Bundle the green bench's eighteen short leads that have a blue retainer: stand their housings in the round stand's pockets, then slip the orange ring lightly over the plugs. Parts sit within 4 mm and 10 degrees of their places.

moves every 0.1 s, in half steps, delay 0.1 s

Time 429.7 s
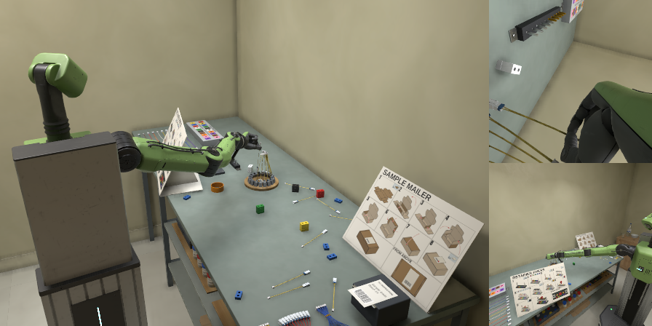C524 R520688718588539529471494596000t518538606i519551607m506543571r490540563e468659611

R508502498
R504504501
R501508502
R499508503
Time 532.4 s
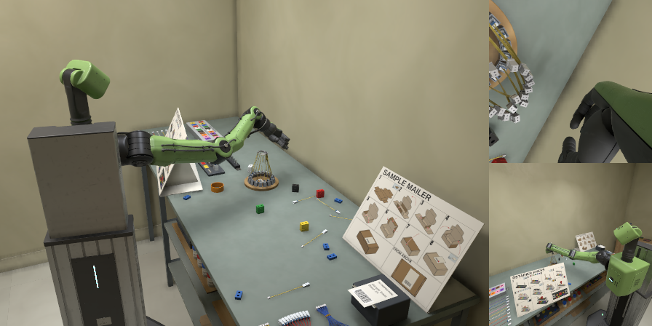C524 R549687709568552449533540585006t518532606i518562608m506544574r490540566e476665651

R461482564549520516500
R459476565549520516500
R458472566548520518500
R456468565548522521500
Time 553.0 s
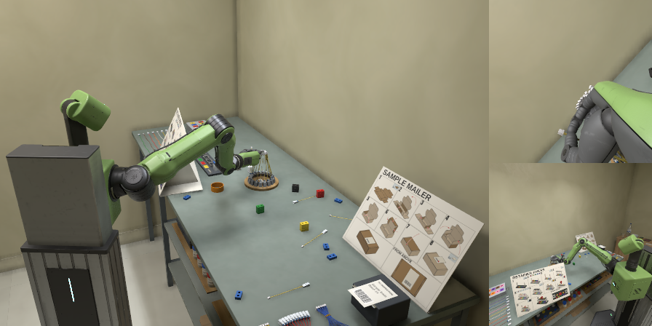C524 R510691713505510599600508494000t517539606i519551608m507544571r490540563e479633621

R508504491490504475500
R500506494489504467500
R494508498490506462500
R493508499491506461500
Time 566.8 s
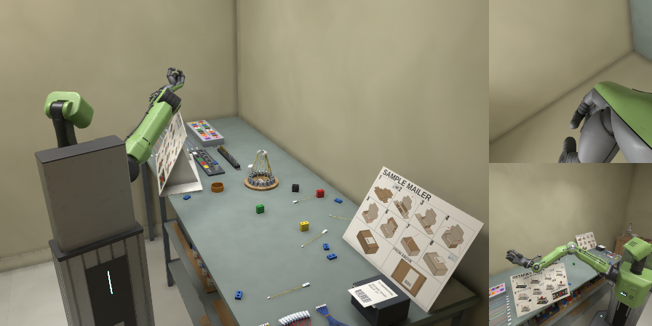C524 R418608774495416554556542571006t517532606i518562608m507544574r490540566e426620666

R504498499 B494500504
B482500500
B466500500
B455500501
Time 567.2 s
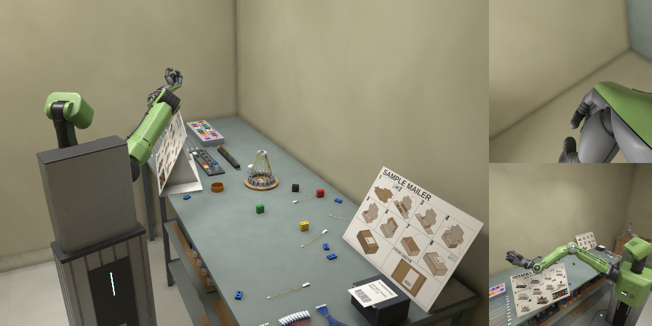C524 R417609773494416554555542572006t517532606i518562608m507544574r490540566e426620665

B452500501
B457500501
B469500501
hold
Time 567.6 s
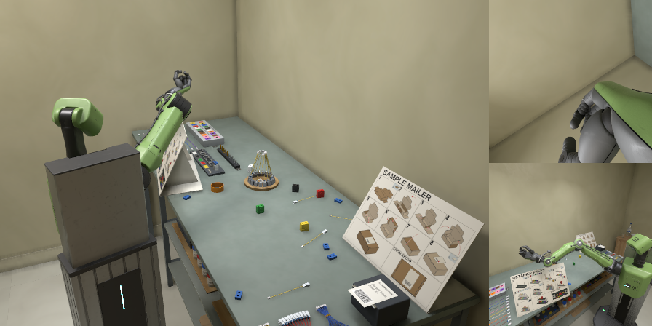C524 R431608755495416554555542572006t517532606i518562608m507544574r490540566e438620649

B498500494
B502500481
R502502502 B501500466
B500500453
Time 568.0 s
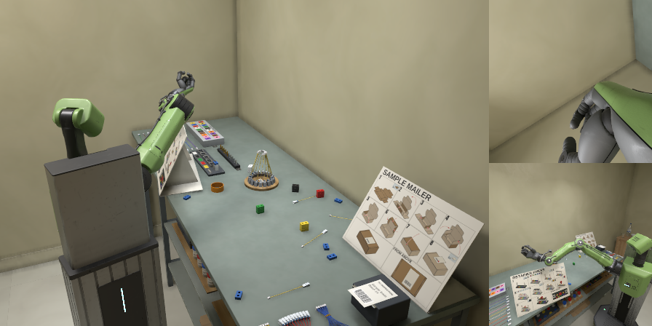C524 R437609754496416554557542570006t517532606i518562608m507544574r490540566e442620646

R505498495 B499500443
R500498498500500500500 B500500436
R500500500 B500500430
B500500425
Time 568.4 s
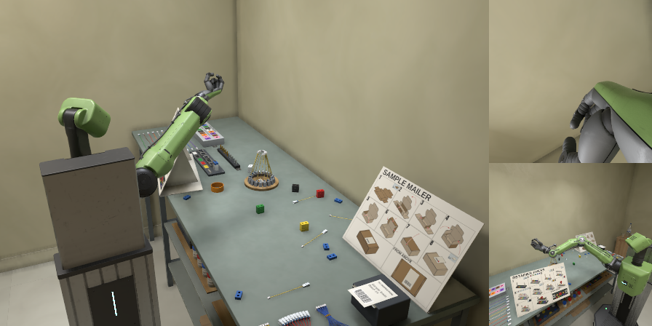C524 R474608741506416554568543559006t517532606i518562608m507544574r490540566e458620635

B500500423
R501498497 B500500423
B500500426
B500500431
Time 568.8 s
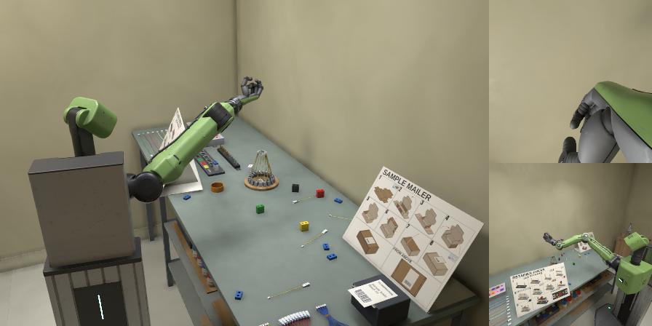C524 R517608715518416551580543542006t517532606i518562608m507544574r490540566e477620616

B501500438
B501500447
R496500501 B500500459
B500500471
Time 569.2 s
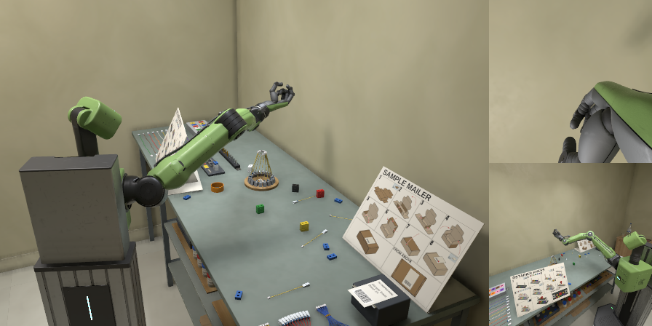C524 R546608690527416547586543527006t517532606i518562608m507544574r490540566e490620598

B500500484
R497500503
hold
hold
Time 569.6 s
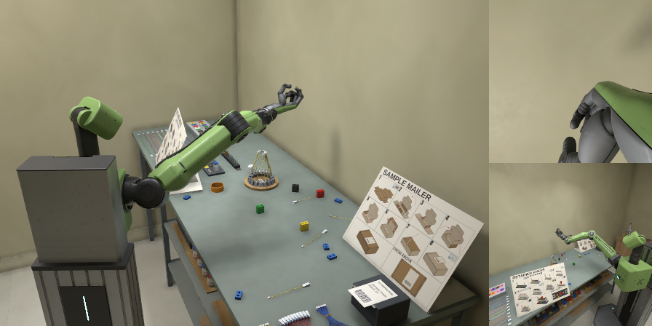C524 R551608683528416546587542524006t517532606i518562608m507544574r490540566e493620592

hold
hold
R514510500507494510500t500497500i499503500
R531524500514488520500
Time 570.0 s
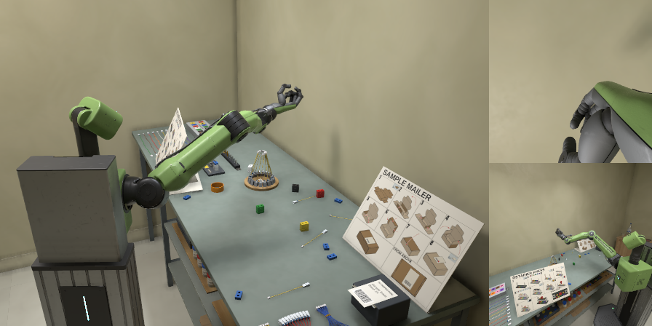C524 R551608683528416546587543525006t517532606i518562608m507544574r490540566e493620592

R548538499519482529500
R557544497523480537500
R559550494527478541500
R561554492529480542500
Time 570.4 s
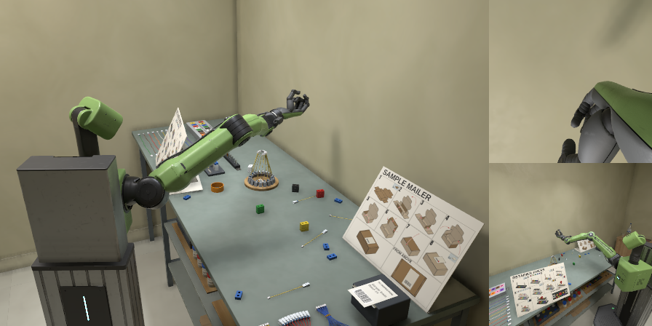C524 R561615683540417539574554540010t517529606i517565608m507544574r490540566e495624593

R559554491530482544500
R559558488529484545500
R558558484529484545500
R556560482530486546500
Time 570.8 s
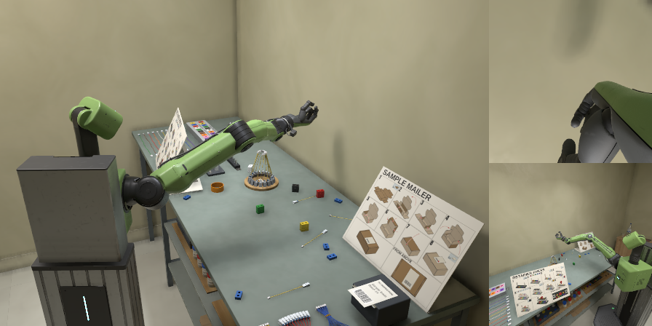C524 R576629680563427527544563564010t517529606i517565608m507544574r490540566e498629593

R552560481530488546500
R551562480530490546500
R548564477529492548500
R545562474529494548500
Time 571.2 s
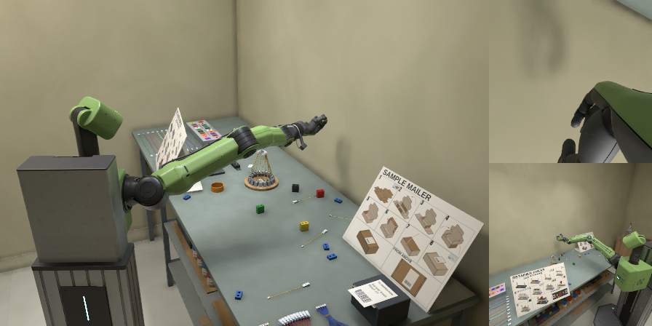C524 R588643676583448519518557580010t517529606i517565608m507544574r490540566e500634592

R542562471530498546500
R539560471530500546500
R538562470529500548500
R535560467529502548500
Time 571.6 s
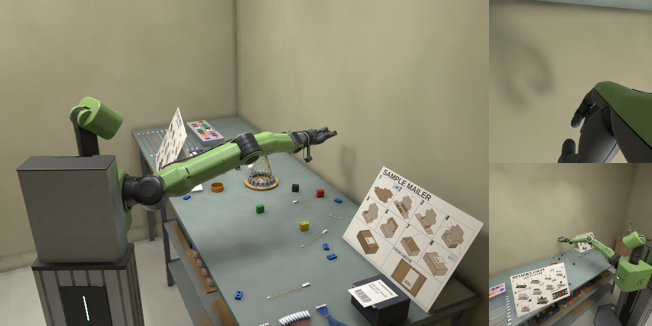C524 R597657670596476512499541591010t517529606i517565608m507544574r490540566e503639590

R532558464529504548500
R526556464529506548500
R525556463527508546500
R521554462527510546500
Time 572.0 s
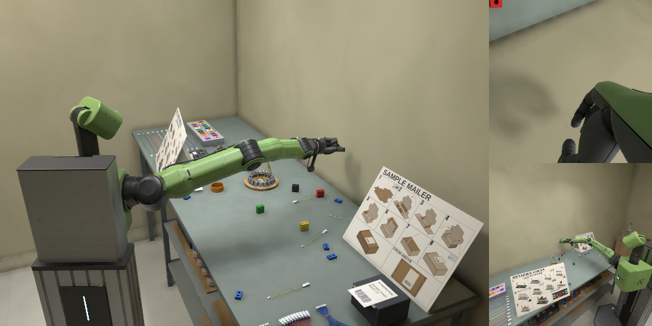C524 R604671662599509507491519598010t517529606i517565608m507544574r490540566e505644588

R518552459529512545500
R517548457529514545500
R514546457527514546500
R509544456527516546500
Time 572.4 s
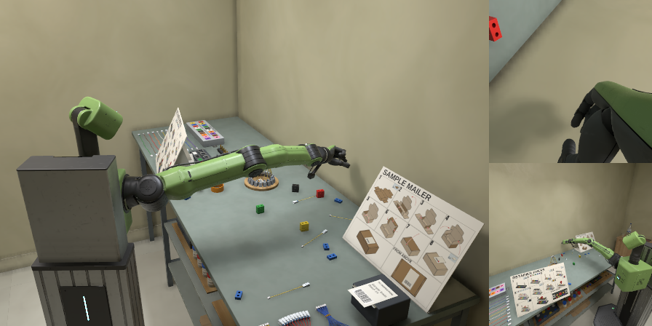C524 R607682654593537504497498600010t517529606i517565608m507544574r490540566e507648586

R508542455527518546500
R507538453526520545500
R505536452526520545500
R502534452525522544500e507518484
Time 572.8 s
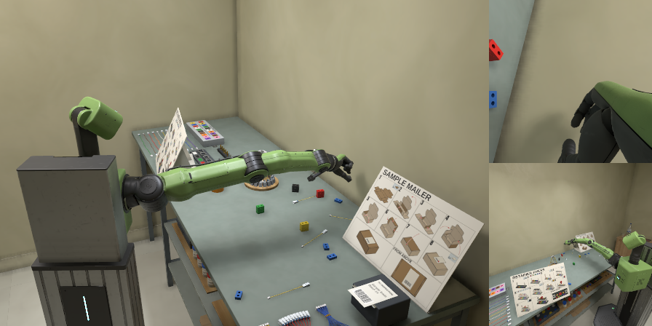C524 R608693643573568503516479596010t517529606i517565608m507544574r490540566e508653583

R501530450525524544500
R498524451526526542500
R498524451524526541500
R498520453522526538500
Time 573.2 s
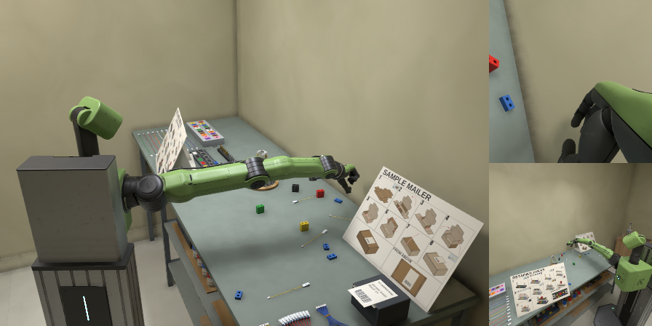C524 R608700633549587507541470586010t517529606i517565608m507544574r490540566e510657580

R497516460517524534500
R497510469513518527500
R497506483506510514500e501506496
R500502494501504504500
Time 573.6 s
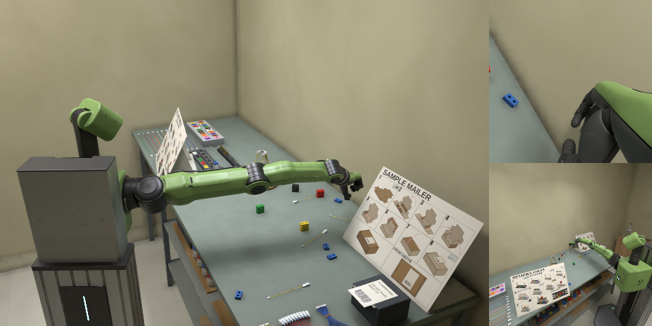C524 R606704625530595512560472575010t517529606i517565608m507544574r490540566e510661578

hold
hold
hold
hold
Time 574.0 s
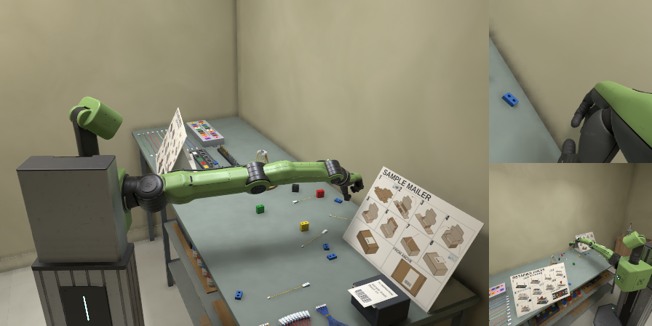C524 R606704625530595512561472574010t517529606i517565608m507544574r490540566e511660577

R483518503502498510500
R465538507502496521500
R452552509502494530500
R445558511502494533500
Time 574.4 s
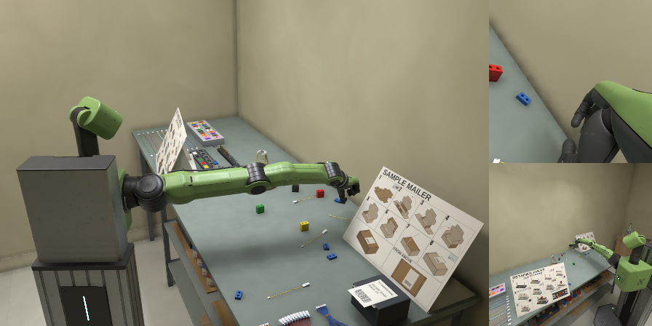C524 R603708626522597513562476575010t517529606i517565608m507544574r490540566e511660577

R451560508502498527500
R465558505502502518500
R479552502500504508500
R492544500499506501500
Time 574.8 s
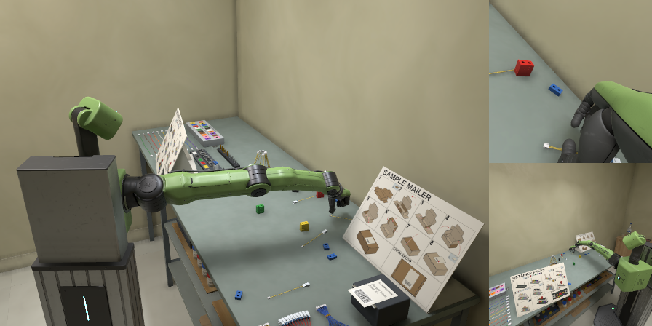C524 R592722628503599514564487575010t517529606i517565608m507544574r490540566e511661575

R497532500497506497500
R500522500500506497500
R500516500500504497500
R499512499
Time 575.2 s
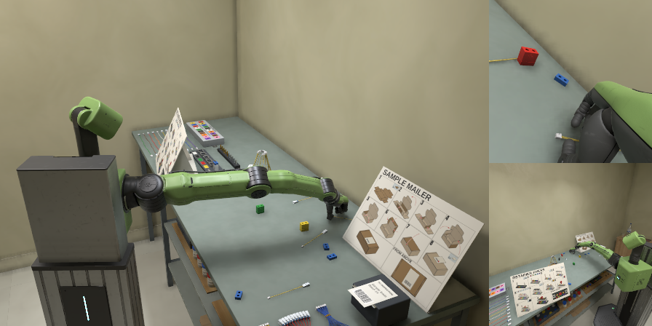C524 R591729628504599514567487573010t517529606i517565608m507544574r490540566e511662574

hold
R500504500500502500500
hold
hold
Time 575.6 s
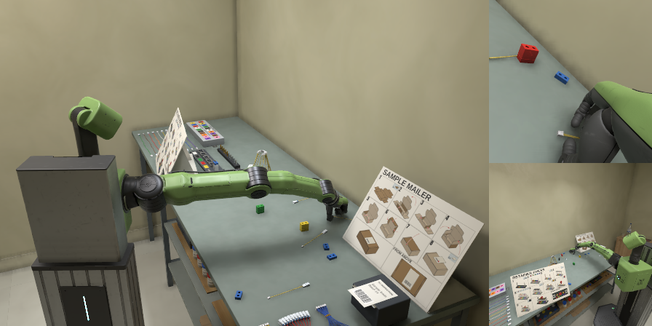C524 R591729627505599513568487572010t517530606i517565608m507544574r490540566e511662574

R501500501t501503501i501495500
R501498501t501504501
Ri501495500
Rt500503500i501495499
Ri500495500
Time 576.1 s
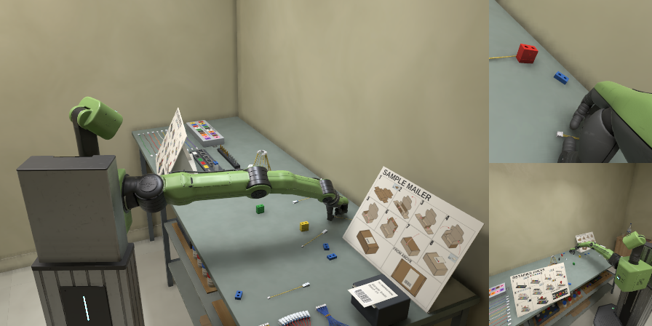C524 R591729628505599513568487572005t518533606i518561608m507544574r490540566e511662574

Ri500495500
Rt500502500i500495500
Rt500503500i501495500
Rt500503500
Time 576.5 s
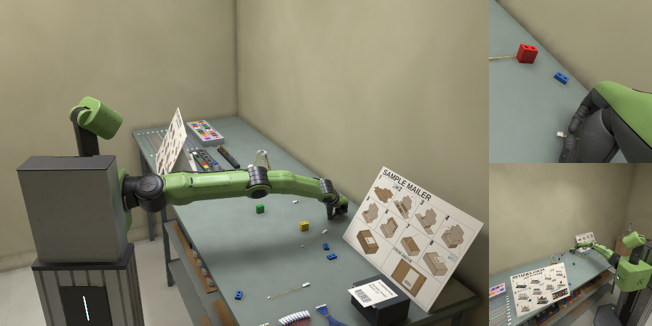C524 R591729628505599513568487572000t518535606i519556608m507544574r490540566e511662574

Rt500503500
Rt500503500
Rt500504500
Rt500504500
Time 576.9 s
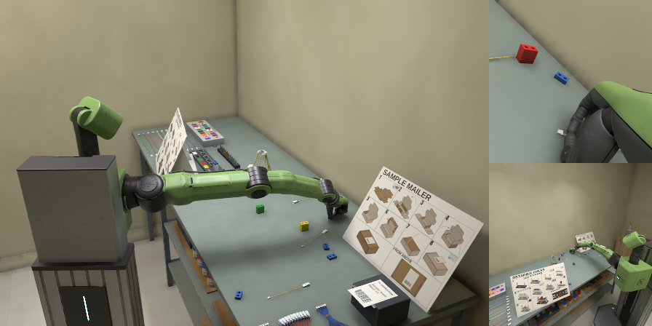C524 R591729628505599513568487572000t518538606i519552608m507544574r490540566e511662574

Rt500500499i500499499
Rt500500499i500497498m500500499r500500499
Rt500501499i500496498m500500498r500500498
Rt500502499i500497499m500500497r500500497
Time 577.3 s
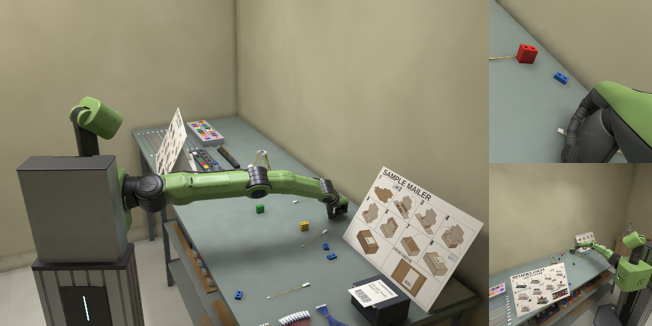C524 R591729628505599513568487572000t518539607i519552608m507544574r490540566e511662574

R500494500500498500500
R500486500501496501500
R500480500501496501500
R500478500500496503500
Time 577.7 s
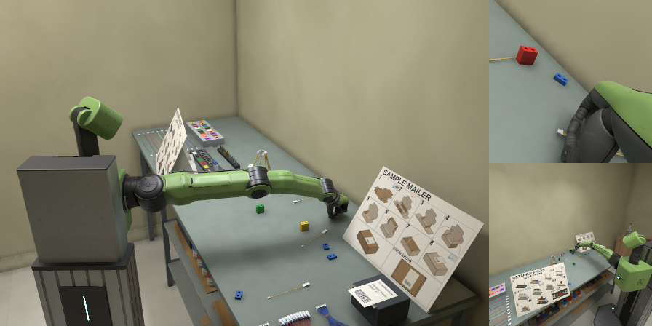C524 R591728628505599514567487573000t517538607i519551608m507544571r490540563e511662574

R499468501500494503500
R499456501503492503500
R500438500503490503500
R500424503504488501500
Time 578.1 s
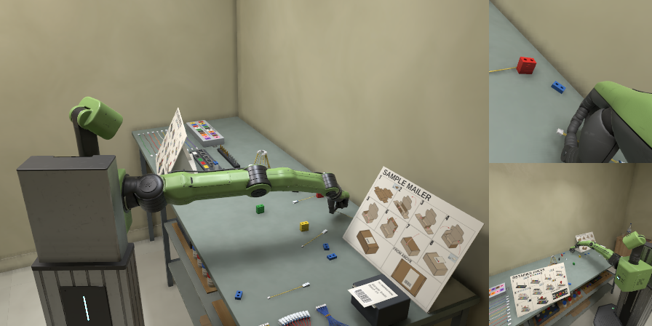C524 R591721628502599515564488576000t517538607i519551608m507544571r490540563e511661575

R497416520508490497500
R498418542514492494500
R495436574524496487500r500501499
R490458599534500483500
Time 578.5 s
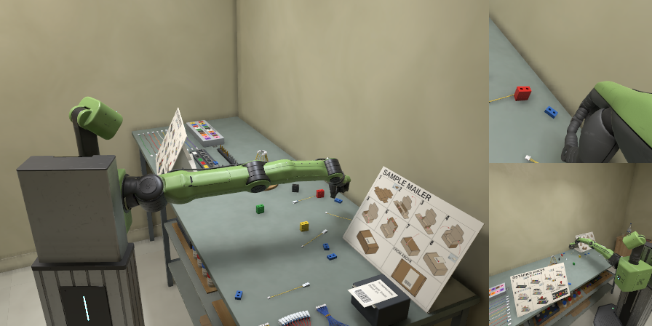C524 R591707631502598519559483579000t517539606i519551608m507544571r490540563e510658577

R481472608541506484500
R471476604545510485500
R461480591548516488500
R453480577547520492500
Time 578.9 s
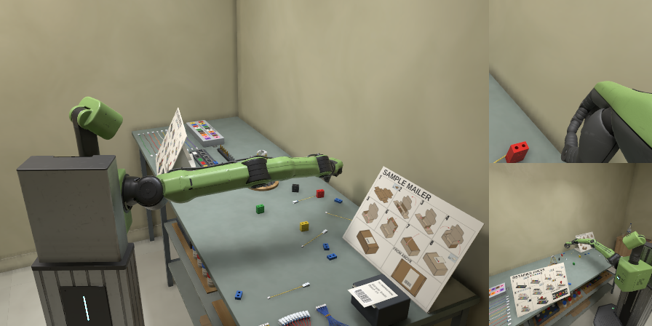C524 R588697655514587546557455569000t517539606i519551608m507544571r490541562e511654574

R447482566545524500500
R443482556544528504500
R443482547538532509500
R443484544533534515500
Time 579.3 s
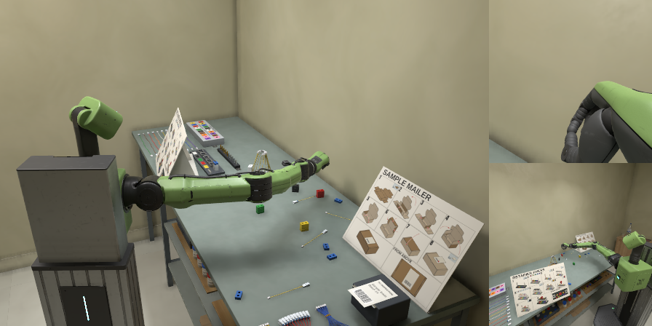C524 R578692670526568569565435539000t517539606i519551608m507544571r490541562e512665566

R444490540526538520500
R441492540520538525500e468610561
R435494540513536532500e458596582
R430494538505530538500e452570592
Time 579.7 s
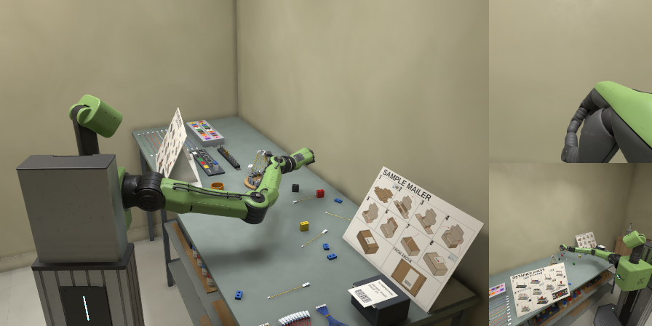C524 R566689680536559572581441507000t517539606i519551608m507544571r490541562e508687572

R431492530498522537500
R441498520495514531500
R466500512496508518500
hold
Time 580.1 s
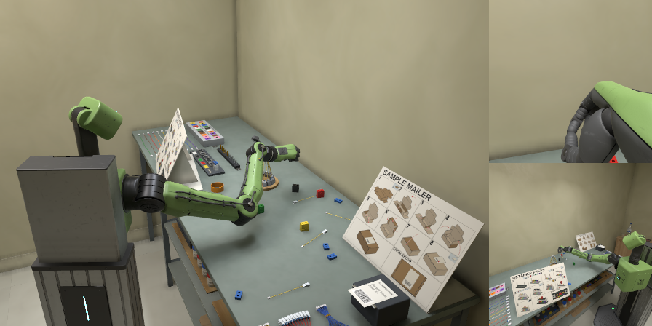C524 R551689686532568566593464492000t517539606i519551608m507544571r490541562e499698590

R500502500
hold
hold
hold
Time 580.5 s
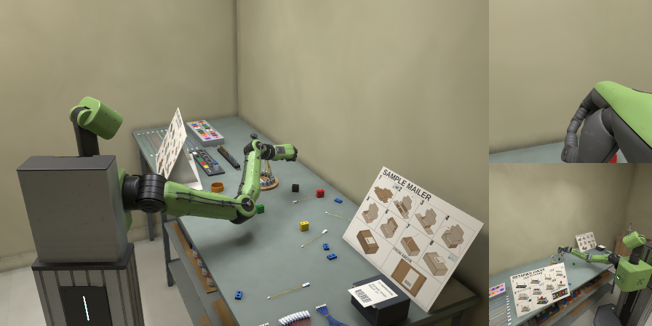C524 R550689687530569566594467491000t517539606i519551608m507544571r490541562e498698592

R501498499
hold
hold
hold
R510520493503494489500t500501499i500500499r500500501
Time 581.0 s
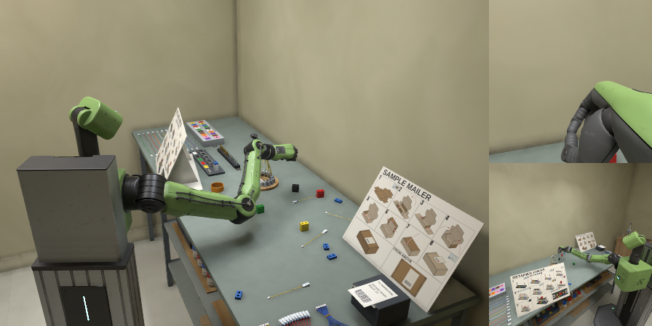C524 R550689687531569566594467491000t517539606i519551608m507544571r490541562e498698592

R524540484505486480500t500496500i499506500m500500501r500499502
R538556470503478475500t500490500i498513500m499500502r500499503
R546558458498472473500t500488500i498515500r500499503
R549554453491466475500m500500502
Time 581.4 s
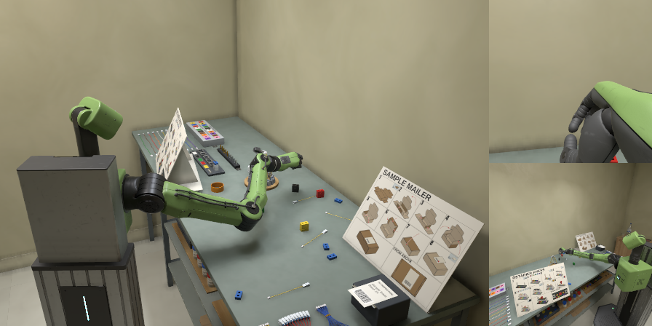C524 R556698682533563570588453501003t517533606i518559608m506544572r490540564e503697580

R548548454483464480500m500500502
R546546456476464488500
R548544457470466493500
R553538454466468498500
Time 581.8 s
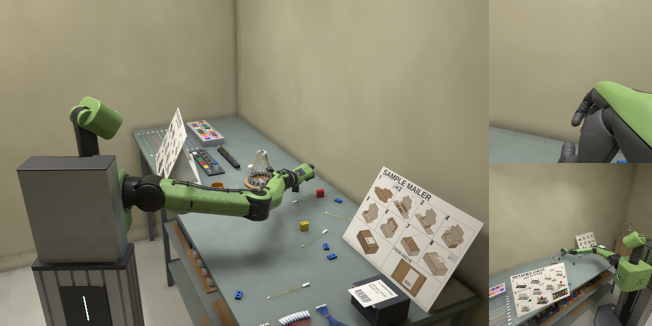C524 R567708672523569569578444530014t517527606i517567608m506544574r490540566e511678564

R559532446460470500500
R563522436458474503500
R564512426458480506500
R563502416460488506500
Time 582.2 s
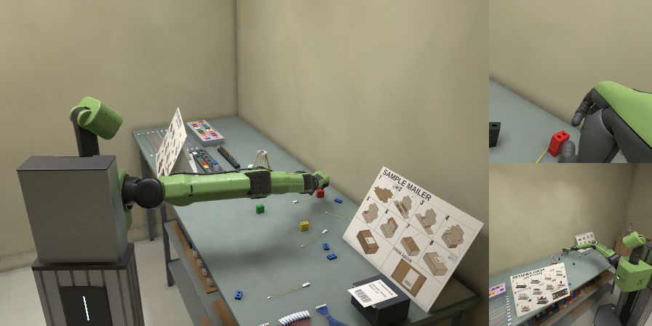C524 R579714659510586550569458559014t517527606i517567608m506544574r490540566e512661569

R558494409466492506500
R549488413473496505500
R536484426480498503500
R522488449487500502500
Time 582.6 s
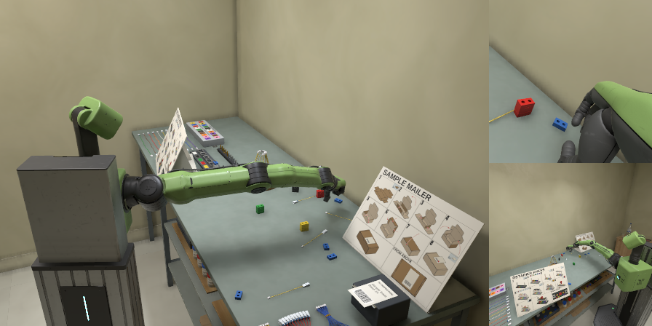C524 R591713640504595530567475570014t517527606i517567608m506544574r490540566e511658575

R510494476493500501500
R503500494497500500500
hold
hold
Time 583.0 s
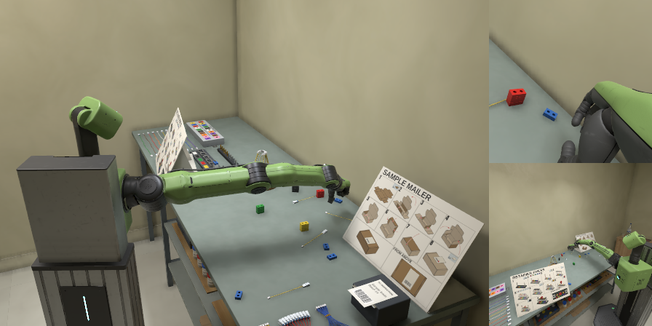C524 R593712635503596526567478571014t517527606i517567608m506544574r490540566e511659575

hold
R490512496502504510500i500499500
R482528490502508521500t500501500i500498499m500500499r500500499
R479544488502512524500t500500501i500499500m500500501r500500501
R482552490502514521500t500502500i500498500m500500499r500500499
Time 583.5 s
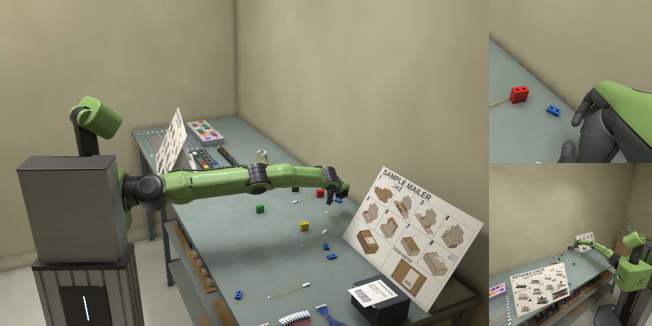C524 R590715634497596527570483569013t517527606i517567608m506544574r490540566e511660575

R487552493500514511500t500501500i500500501m500500501r500500501
R494546497497512503500
R497534500499508499500
R499522501500506497500i500500499
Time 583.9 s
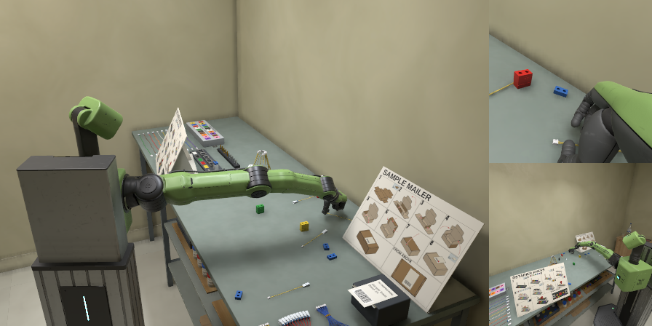C524 R588725632490596528577490562012t517528606i517566608m506543574r490540566e511661573

R500516500499504499500
R500512500499504499500
hold
R500506500
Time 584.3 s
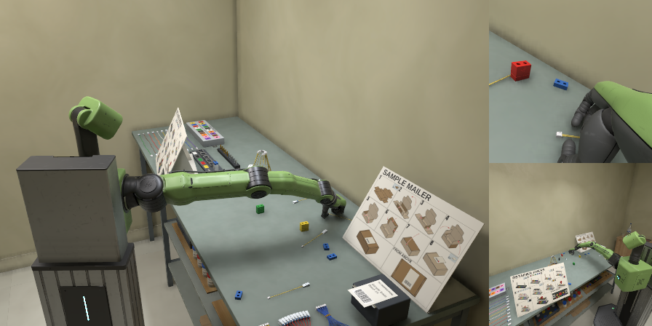C524 R588729632493596527580489559012t517528606i517566607m506543575r490540566e511662573

Rt500499501
hold
Rt500503501i500496500
R501502501t500504501
R501500501i501495500
R500500503i501495500
